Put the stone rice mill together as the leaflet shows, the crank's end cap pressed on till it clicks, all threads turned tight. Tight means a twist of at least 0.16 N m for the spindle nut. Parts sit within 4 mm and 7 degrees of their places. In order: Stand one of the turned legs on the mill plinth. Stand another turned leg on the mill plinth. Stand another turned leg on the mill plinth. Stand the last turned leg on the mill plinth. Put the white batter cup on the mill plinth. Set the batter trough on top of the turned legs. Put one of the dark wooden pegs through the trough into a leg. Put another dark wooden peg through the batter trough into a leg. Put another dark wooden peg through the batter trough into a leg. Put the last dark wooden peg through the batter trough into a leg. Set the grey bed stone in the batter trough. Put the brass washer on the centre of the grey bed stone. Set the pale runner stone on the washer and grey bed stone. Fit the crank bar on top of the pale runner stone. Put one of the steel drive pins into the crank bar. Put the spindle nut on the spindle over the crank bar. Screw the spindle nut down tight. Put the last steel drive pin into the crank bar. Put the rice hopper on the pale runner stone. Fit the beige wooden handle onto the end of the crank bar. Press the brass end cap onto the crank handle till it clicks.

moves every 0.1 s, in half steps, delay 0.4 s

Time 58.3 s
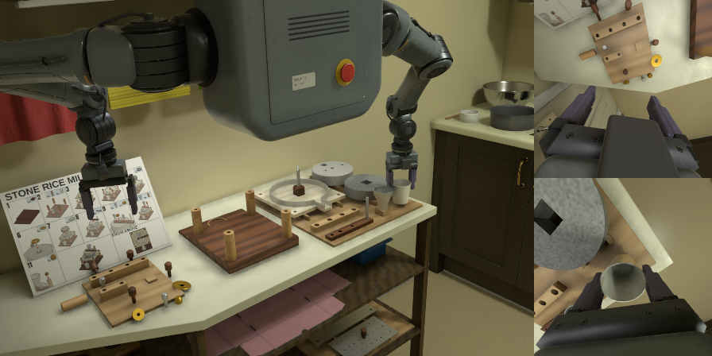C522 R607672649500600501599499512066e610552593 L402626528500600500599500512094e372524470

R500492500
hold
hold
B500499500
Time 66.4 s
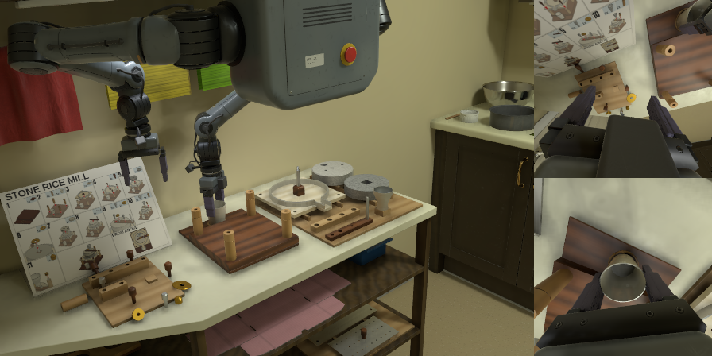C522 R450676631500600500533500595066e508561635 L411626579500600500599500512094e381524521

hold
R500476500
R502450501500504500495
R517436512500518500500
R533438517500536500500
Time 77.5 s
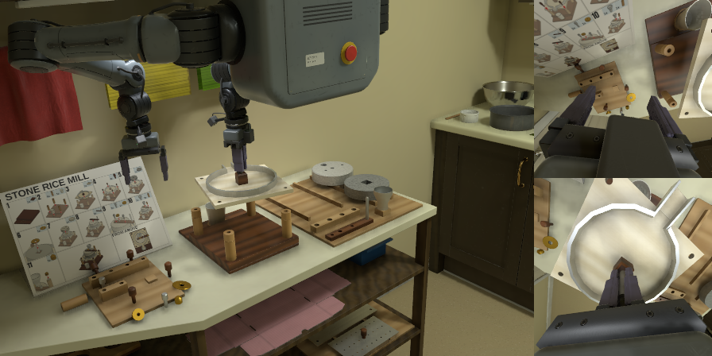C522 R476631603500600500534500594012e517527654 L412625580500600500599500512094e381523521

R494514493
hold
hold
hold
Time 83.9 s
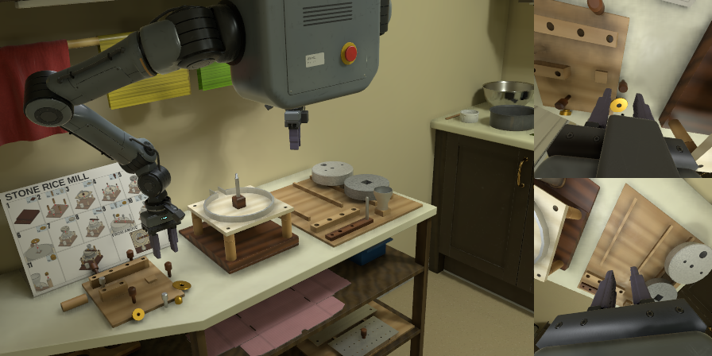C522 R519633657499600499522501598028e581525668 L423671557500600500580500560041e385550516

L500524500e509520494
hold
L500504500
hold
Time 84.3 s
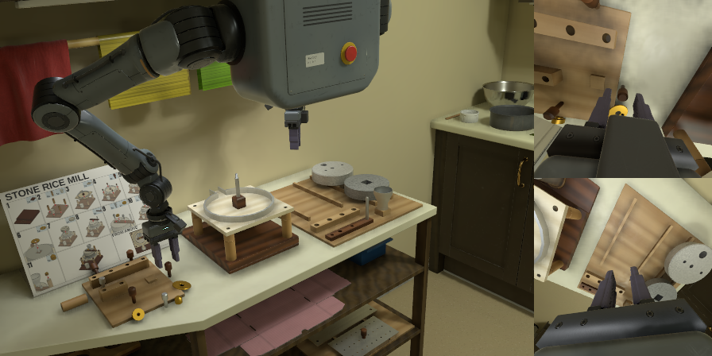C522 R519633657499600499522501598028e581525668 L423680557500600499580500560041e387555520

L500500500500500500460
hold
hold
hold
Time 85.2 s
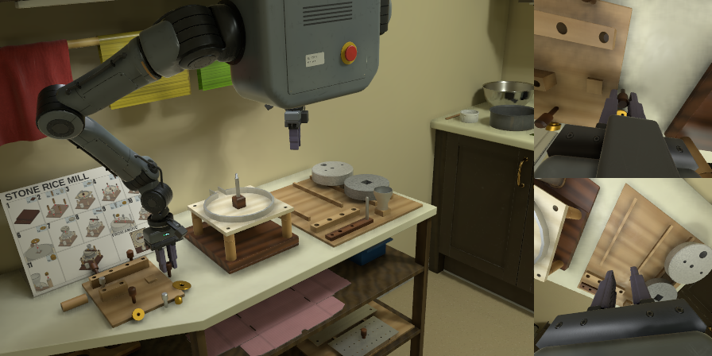C522 R519633657499600499522501598028e581525668 L423684557500600499580500560019e388558519

L501448504500502500500
L499426515500508500500
L503416528500514500500
L505414546498518500500e488458528
L508420560498522500500e493462549
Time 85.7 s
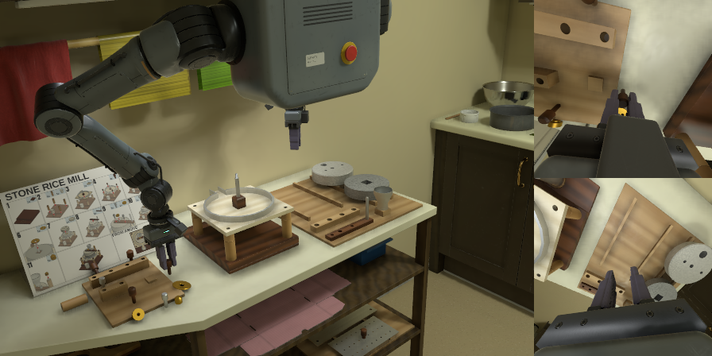C522 R519633657499600499522501598028e581525668 L423680558500600500580500560018e388557518

L513432573498522500500e500472562
L519442580498520500500e507478572
L525452587500520500500e513482579
L529460590500522500500
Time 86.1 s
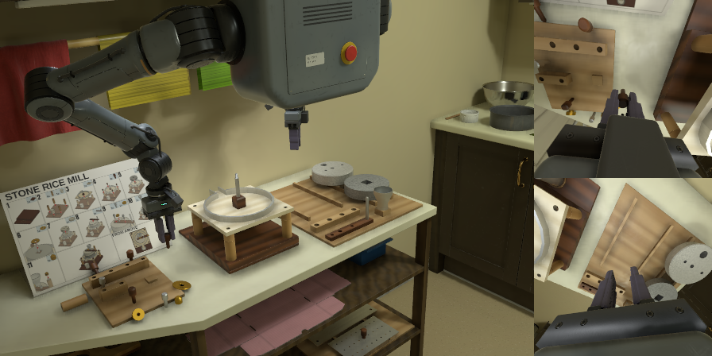C522 R519633657499600499522501598028e581525668 L423661565500600500586500550018e385548518

L536466590500522500500
L542472589500520500500
L549476585500520500500
L557482583500520500500e547492587
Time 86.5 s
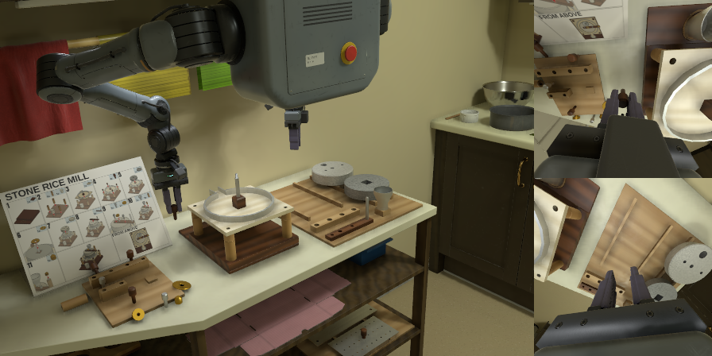C522 R519633657499600499522501598028e581525668 L428649583500600499593500535018e386543534

L562486580498520500500e555492586
L567486576500522500500e560496580
L572490569500522500500e565498573
L577494564500520500500e568498568
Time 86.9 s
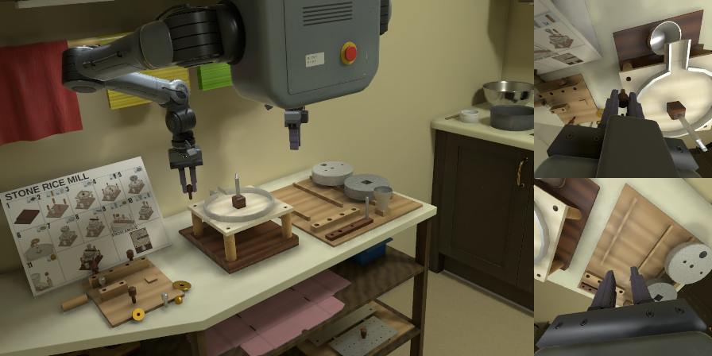C522 R519633657499600499522501598028e581525668 L438643603500600499598500520018e393541552

L584496558500520500500
L585502554500520500500
L585512548500518500500
L579522539502512500500
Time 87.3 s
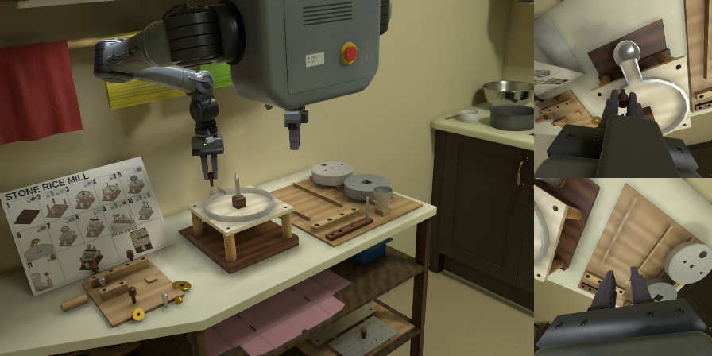C522 R519633657499600499522501598028e581525668 L453641619499600498600501504018e406540571

L557532525502506500500
L532534515
L514520507
hold
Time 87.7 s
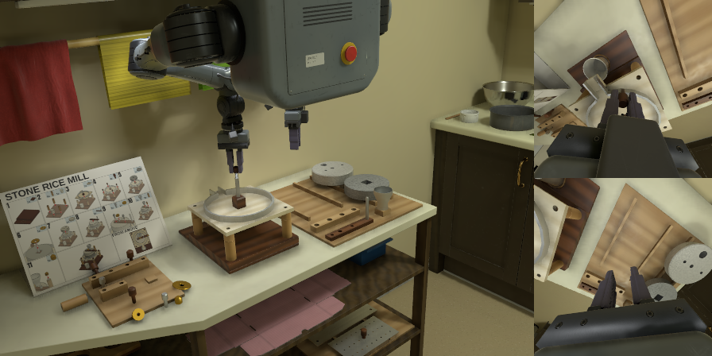C522 R519633657499600499522501598028e581525668 L472642631499600498599500490018e424542584

hold
hold
L500500500
hold
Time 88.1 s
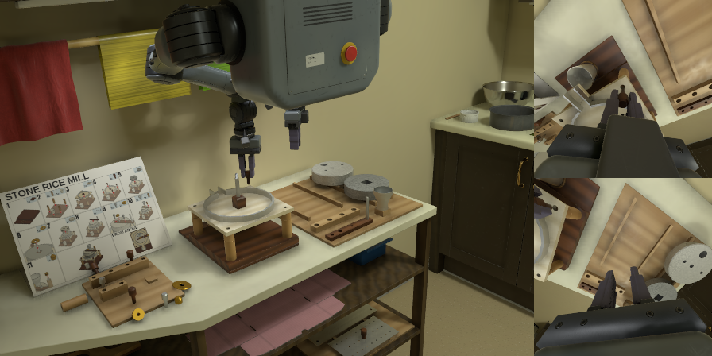C522 R519633657499600499522501598028e581525668 L479648634499600499599500488018e433546588

hold
L500512500
L500524500
L500532500
L498536500502500500500e510514498
L500534500
L500526500
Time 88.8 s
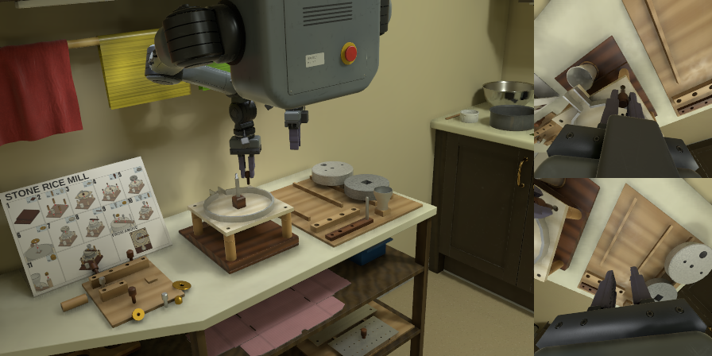C522 R519633657499600499522501598028e581525668 L479649634499600499599500488018e434547587

L498516499
hold
hold
L498502499500500500510
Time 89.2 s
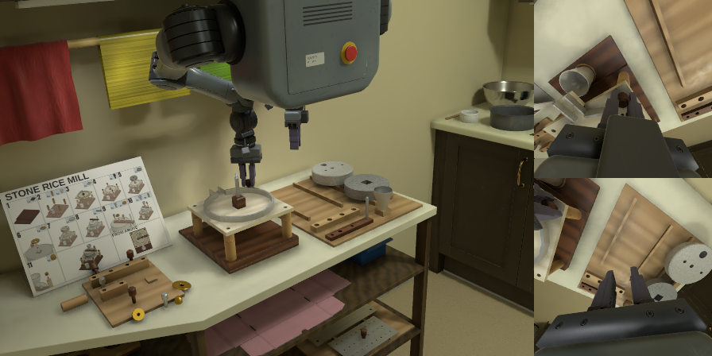C522 R519633657499600499522501598028e581525668 L479656634500600499599500488018e436550587

L498502499500500500508
hold
hold
L500502500
hold
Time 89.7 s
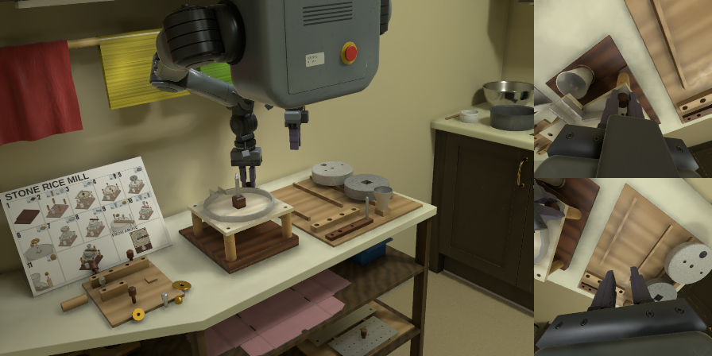C522 R519633657499600499522501598028e581525668 L479658634500600499599500488018e436551587

hold
hold
hold
L500478500
L497454497500500500515
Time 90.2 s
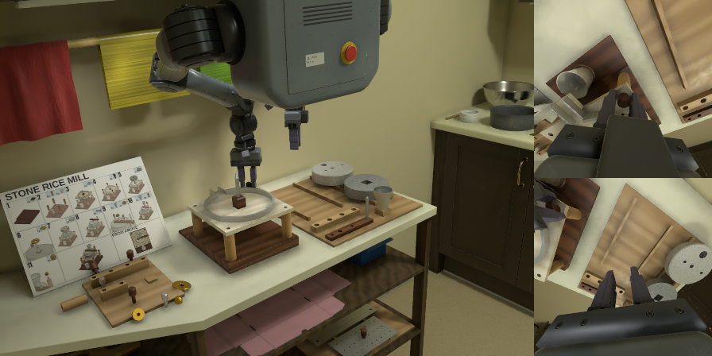C522 R519633657499600499522501598028e581525668 L478658634500600499599500488027e436551587

L478444487500496500500
L456450471498492500500
L434468456498486500500e424478465
L424488446500482500500e417484452
L418500441500478500500e419492443
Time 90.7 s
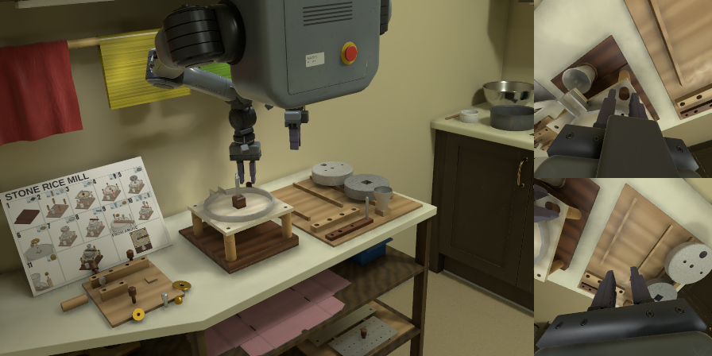C522 R519633657499600499522501598028e581525668 L478651633500600500599500488026e434549587

L416504442500478500500e424496438
L416508442500478500500e431498434
L416510442498478499500
L416510442498478500500
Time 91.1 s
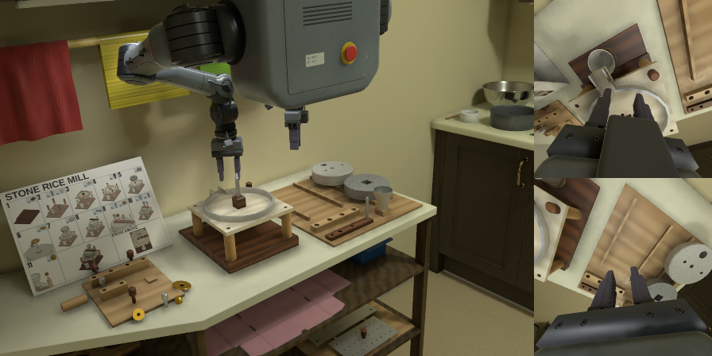C522 R519633657499600499522501598028e581525668 L463645623500600500600500500042e418544579

L417508444500478500500
L419508443500480500500e451492423
L417510444500480500500e457488424
L417512444500478500500e461490421
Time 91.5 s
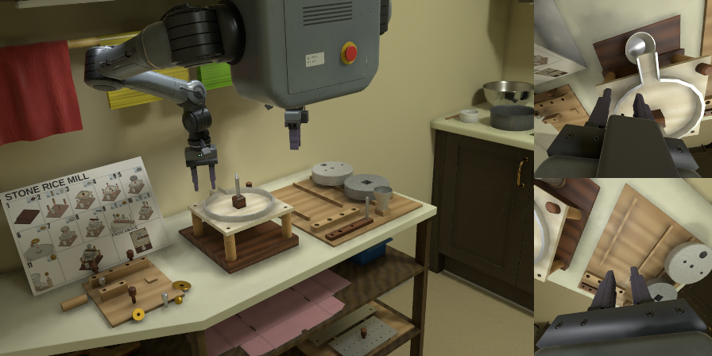C522 R519633657499600499522501598028e582525668 L444647610500600499598500517042e402543564

L416516442500478500500e469494421
L419520443500478500500e474496424
L419522443500478500500e481498428
L421528445500478500500e486502433
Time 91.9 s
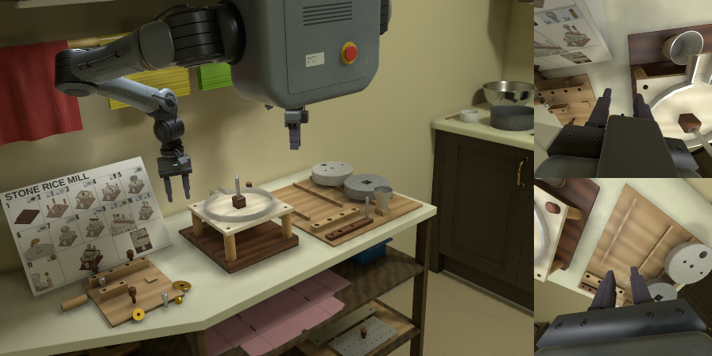C522 R519633657499600499522501598028e581525668 L425649597500600499594500533042e391542547

L424538446500480500500e491504443
L431550451500482500500
L441558460500486500500
L465556473500492500500
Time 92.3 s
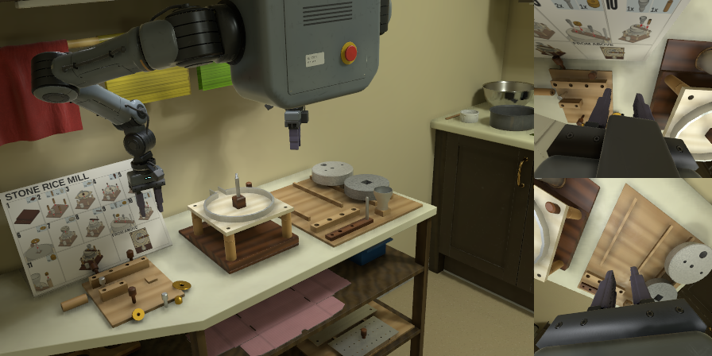C522 R519633657499600499522501598028e581525668 L407654584500600500587500549042e385541530

L483544488
L493524497
hold
L500500500
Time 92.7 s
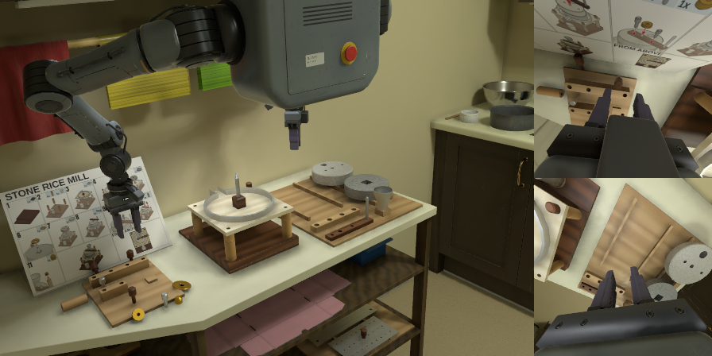C522 R519633657499600499522501598028e581525668 L393665574501600499580500559042e384544521

hold
hold
L500516500500500502500
L502532500502500501500
L504540499
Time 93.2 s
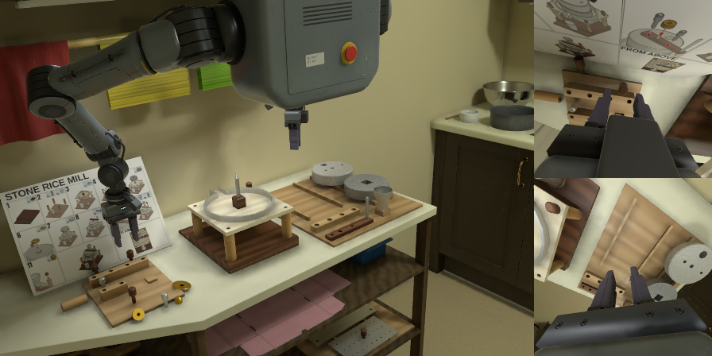C522 R519633657499600499522501598028e581525668 L391670573501600499580500560042e385547521

L500540500
L500532502e509516519
L500522500
L500510500
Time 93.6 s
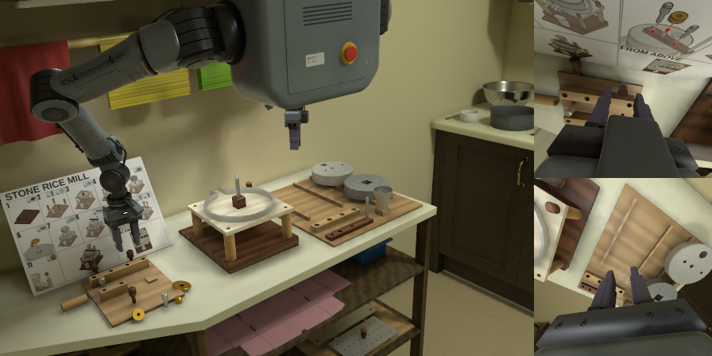C522 R519633657499600499522501598028e581525668 L392674573500600500580500560042e385550522

hold
hold
L498498500500500500460
hold
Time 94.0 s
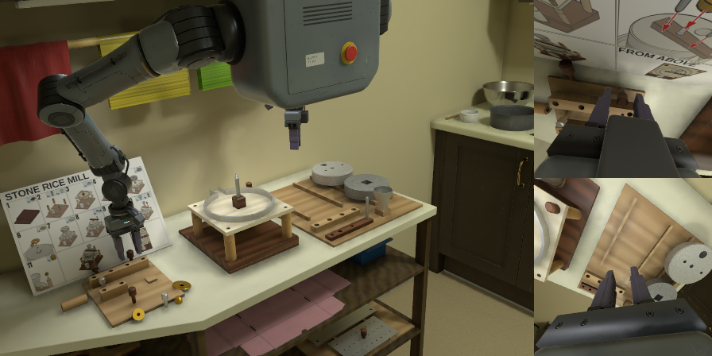C522 R519633657499600499522501598028e581525668 L392681573500600500580500560042e387553525

hold
hold
hold
hold
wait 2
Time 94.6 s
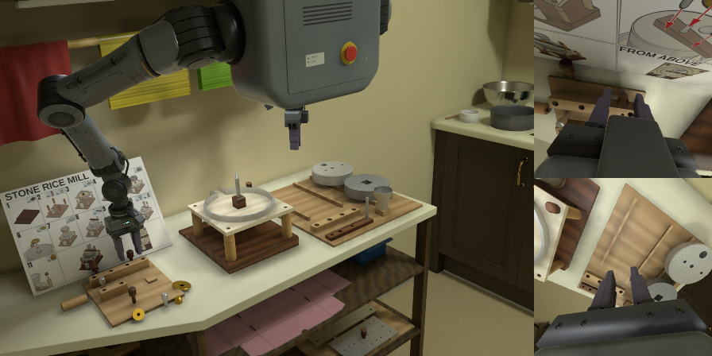C522 R519633657499600499522501598028e581525668 L392681573500600500580500560042e387554525

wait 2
L504478501500502500500
L512452499500506500500
L534438496500520500500
L558434492500536500500
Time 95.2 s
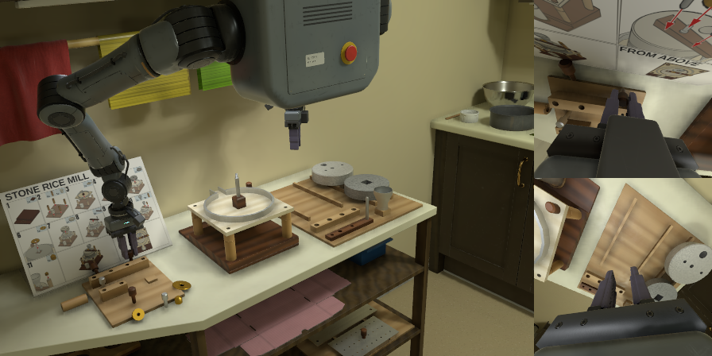C522 R519633657499600499522501598028e581525668 L392681573500600500580500560018e387554525

L574440491500544500500e490464492
L584448490500548500500
L590454489500548500500
L591460487500548500500
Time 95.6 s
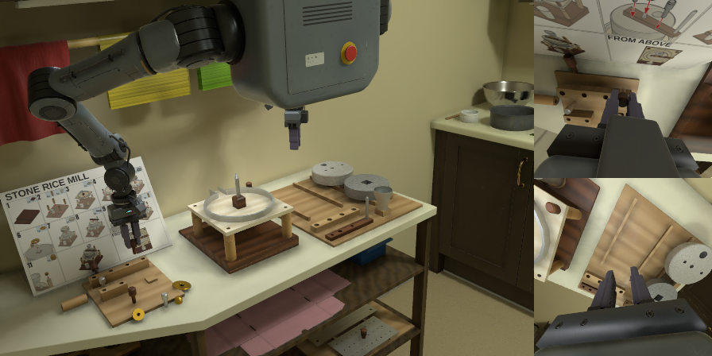C522 R519633657499600499522501598028e581525668 L397670572500600501586500550018e385549521

L594464488500548500500
L596466490500546500500e506496542
L596466490500546500500
L594466488498548500500
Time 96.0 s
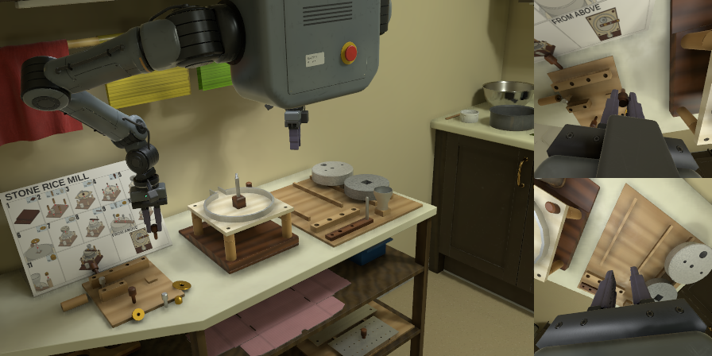C522 R519633657499600499522501598028e581525668 L416658570500600501599500516018e383542520

L596470488498548500500
L596472490500546500500
L596478488500542500500e537514588
L590488489500536500500e548520589
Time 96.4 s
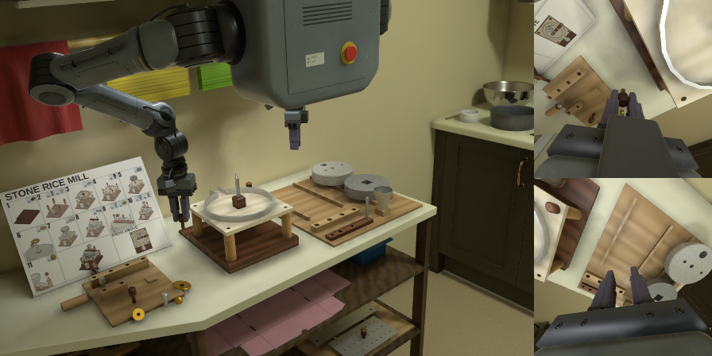C522 R519633657499600499522501598028e581525668 L437650568500600502598500480018e384542528

L570504492500522500500e544526566
L546516495
L522514497
hold
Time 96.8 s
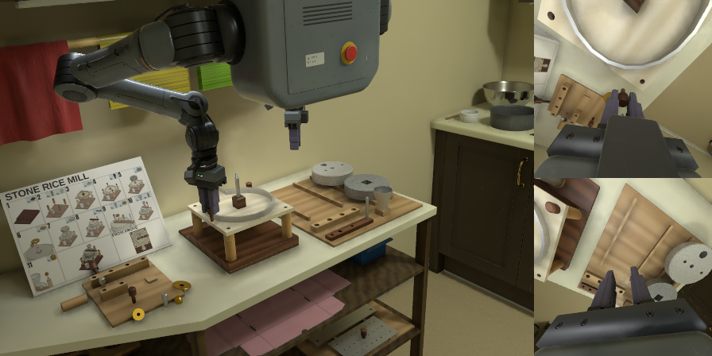C522 R519633657499600499522501598028e581525668 L458645565500600502585501448018e391545546

hold
hold
L500500500500502500500
hold
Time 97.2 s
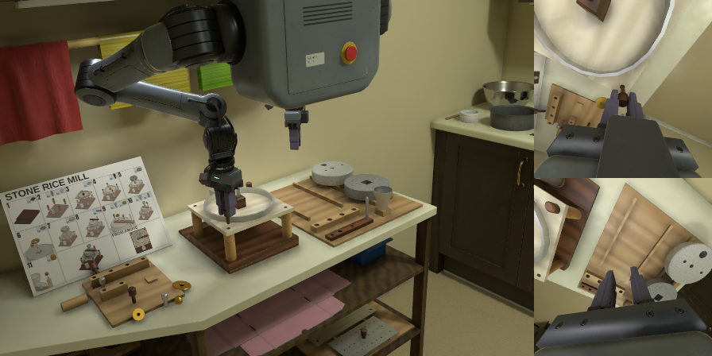C522 R519633657499600499522501598028e581525668 L467647564500600502582501442018e398550556

hold
L498510500498500500500
L499518502
L499520502
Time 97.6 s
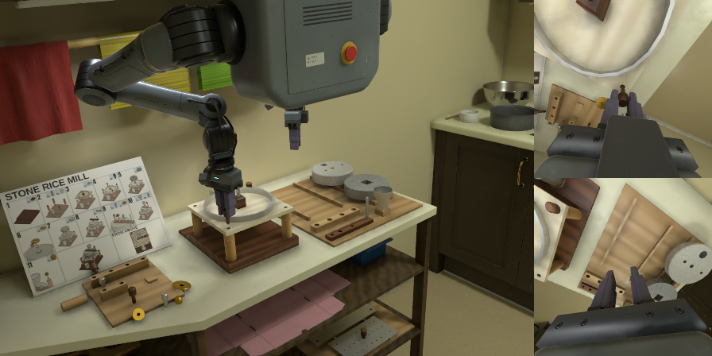C522 R519633657499600499522501598028e581525668 L467647564500600502581501442018e398550556

L500520500
L500528500
L500532500
L500528500
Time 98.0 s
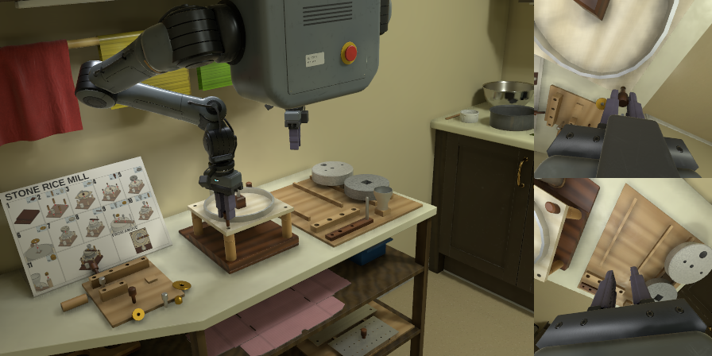C522 R519633657499600499522501598028e581525668 L467649564500600501581500442018e398551556

L500518500
L500508500
hold
hold
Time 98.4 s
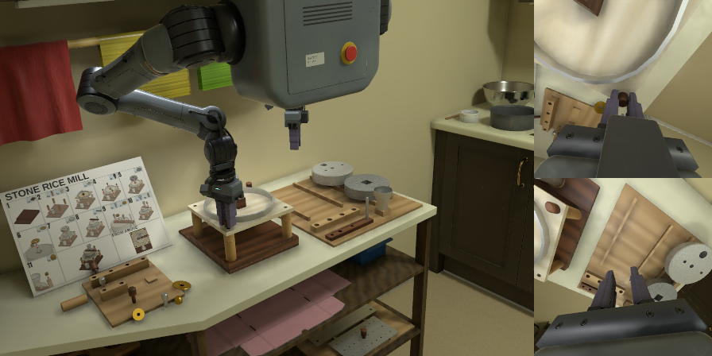C522 R519633657499600499522501598028e581525668 L467656564500600501581500442018e399555554

L500504500498500500517
hold
hold
hold
hold
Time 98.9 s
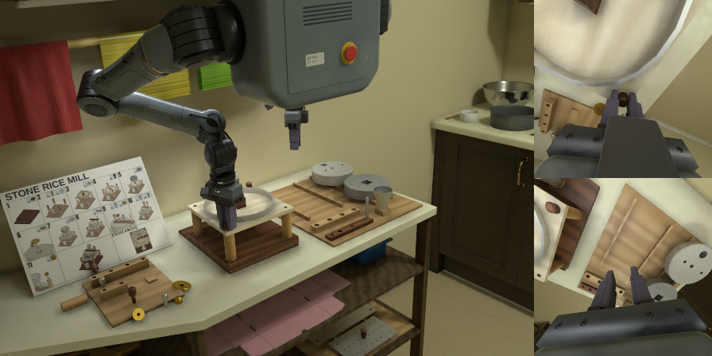C522 R519633657499600499522501598028e581525668 L467657564500600501581500442018e399556554

hold
hold
hold
L498476500e496482507
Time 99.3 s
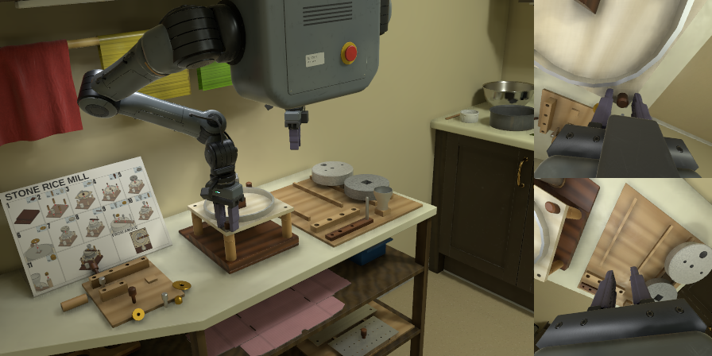C522 R519633657499600499522501598028e581525668 L467658564500600500581500442035e400557554

L495454497500496500506e489470507
L476454485500486500500e473468480
L454466470500472500500e457468447
L434484456500456500500e446472410
L424504450500444500500e445478380
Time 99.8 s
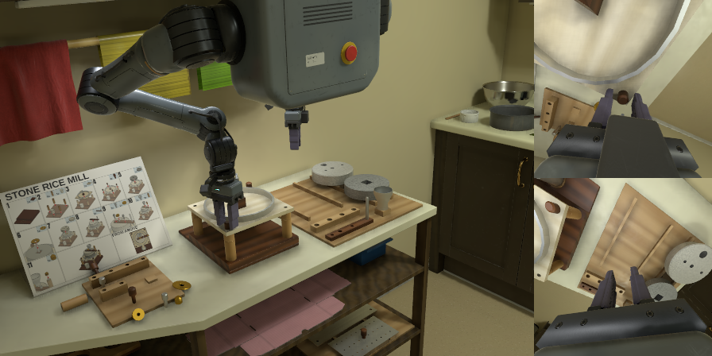C522 R519633657499600499522501598028e581525668 L467654564500600500581500442035e399555555

L418516448500440500500e454480365
L418520450500440500500e469486351
L420522449500438498500e484488347
L420524447500438500500e496482361
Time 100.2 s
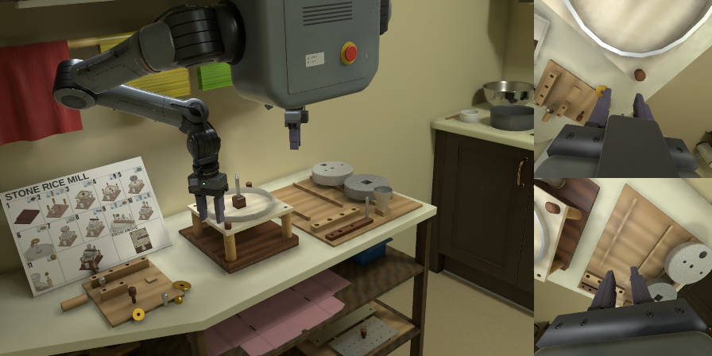C522 R519633657499600499522501598028e581525668 L455648557500600500594500466041e391548543

L418524450500440500500e505476384
L418526450500440500500e511472401
L420528449500438500500
L423530451500440500500
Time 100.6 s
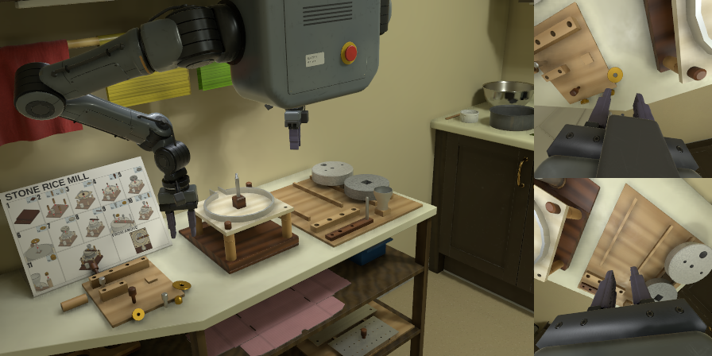C522 R519633657499600499522501598028e582525668 L437653545500600500599500513041e383545511

L425536454500446500500
L433540458500454500500
L452540470500470500500
L471534482
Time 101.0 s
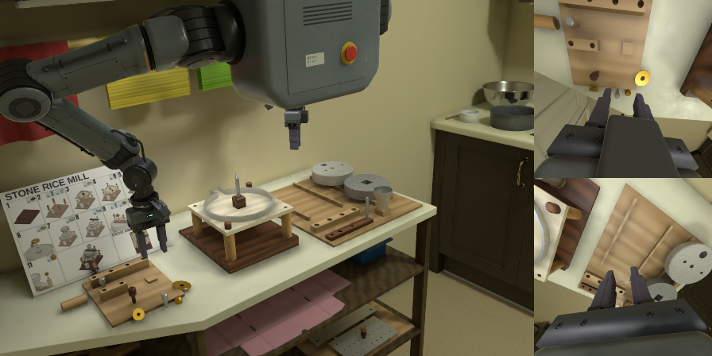C522 R519633657499600499522501598028e581525668 L419659534500600500582500557041e386539489

L488520495
L498506499500500502500
hold
hold
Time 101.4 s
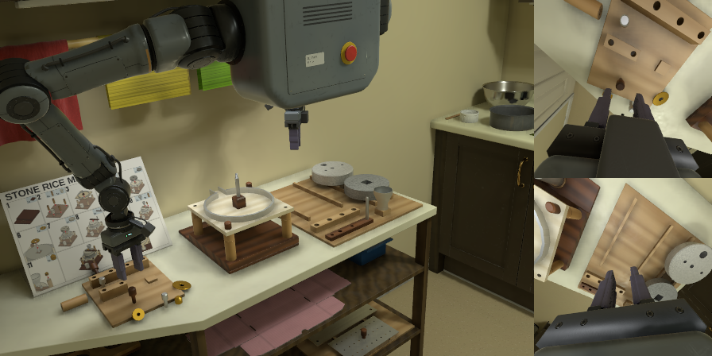C522 R519633657499600499522501598028e581525668 L406668526501600500562500578041e388538482

hold
L501516498
L503532497
L504540499
L501540498
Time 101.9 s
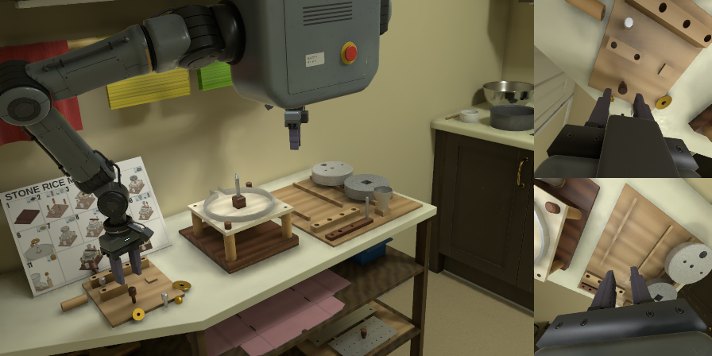C522 R519633657499600499522501598028e581525668 L405669525500600500562500578041e388539482

L501534498
L500522500
L500510500
hold
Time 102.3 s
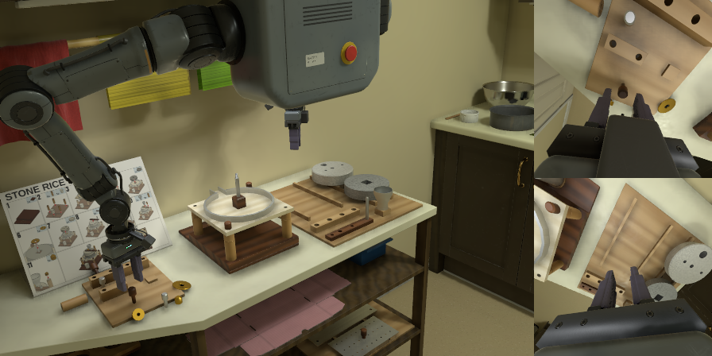C522 R519633657499600499522501598028e581525668 L406675525500600500562500578041e387543485

hold
L500500500500500500460
hold
hold
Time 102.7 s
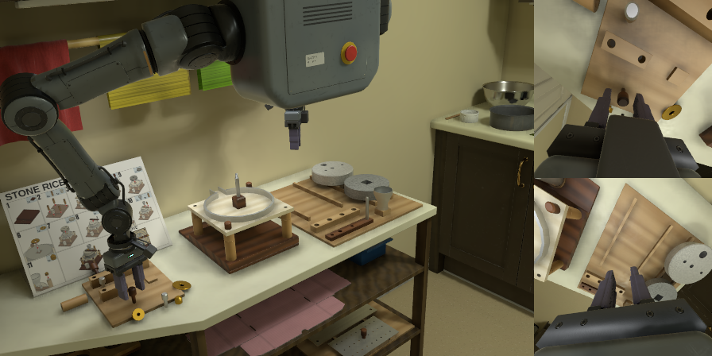C522 R519633657499600499522501598028e581525668 L406680525500600500562500578041e387546488

hold
hold
hold
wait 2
L500480500
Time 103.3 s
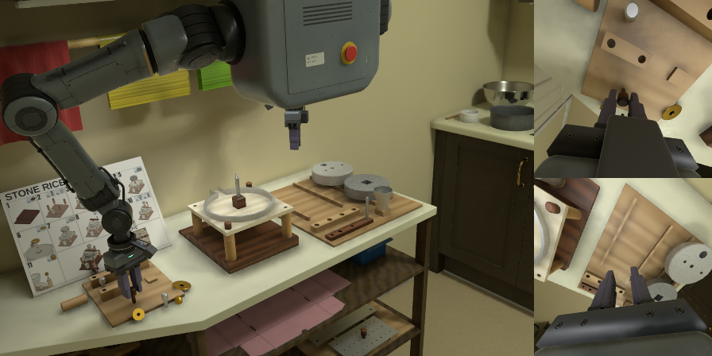C522 R519633657499600499522501598028e581525668 L406680525500600500562500578019e387546488

L500456500
L498432500
L500418500
L500414500
L500418500
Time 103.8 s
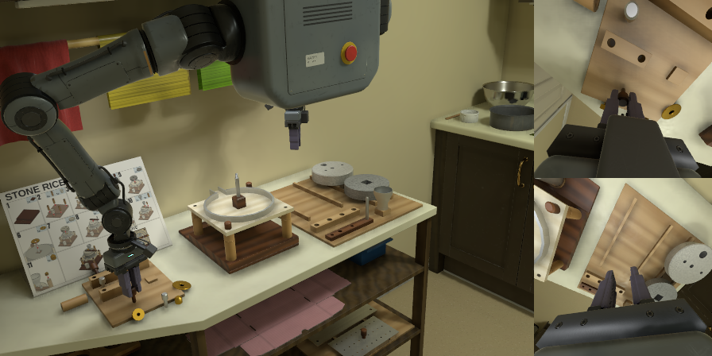C522 R519633657499600499522501598028e581525668 L406679525500600500562500578019e387545487

L500436500
L500456500
L500478500
L500492500
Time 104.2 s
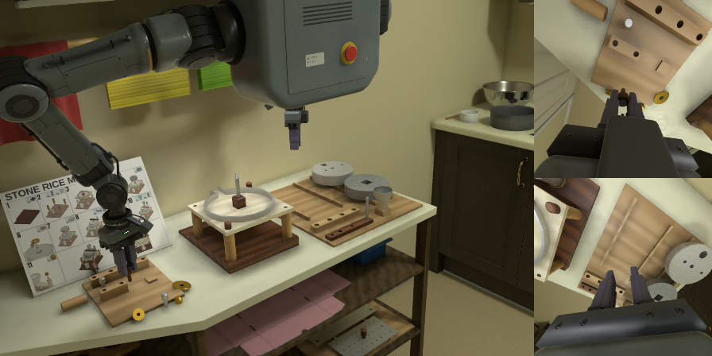C522 R519633657499600499522501598028e581525668 L406662525500600500562500578019e389535477

hold
hold
hold
B499496500
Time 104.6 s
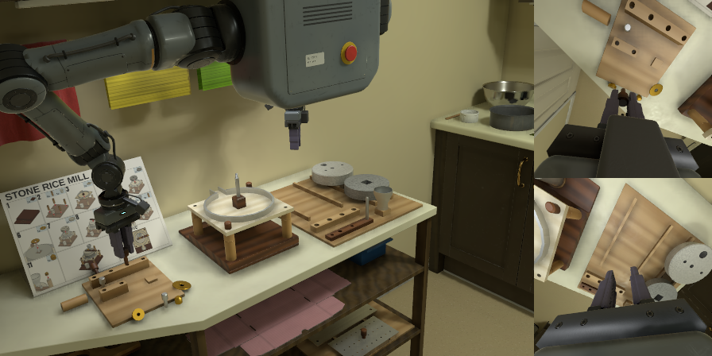C522 R519633657499600499522501598028e581525668 L406651525500600500562500578019e392531471

B497489500
L502502501 B494480500
B492472500
B490465500
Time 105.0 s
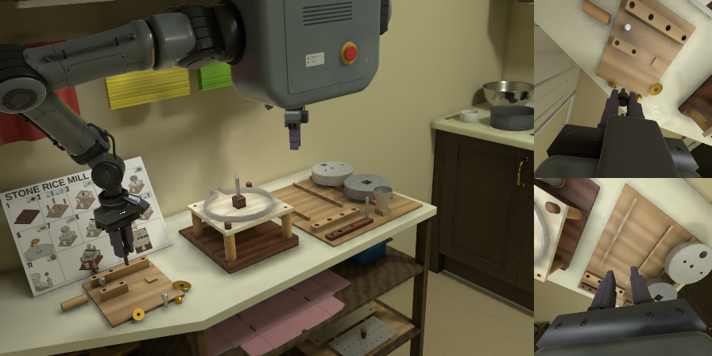C522 R519633657499600499522501598028e581525668 L406651525500600500562500578018e392531471

B489459500
B487453500
B485447499
B484443499
